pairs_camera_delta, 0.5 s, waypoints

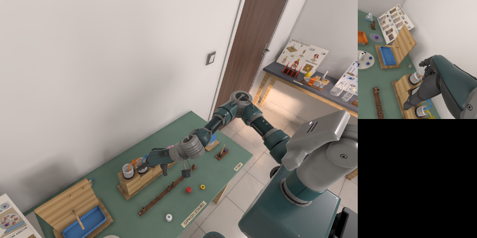R -113 220 786, -34 68 65, -94 -25 -23, 72, tips 15 -12 123, 15 106 124, 6 43 74, -10 40 66, -21 39 60. Base. Camera 1005, 8 -72 -69

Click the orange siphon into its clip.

done
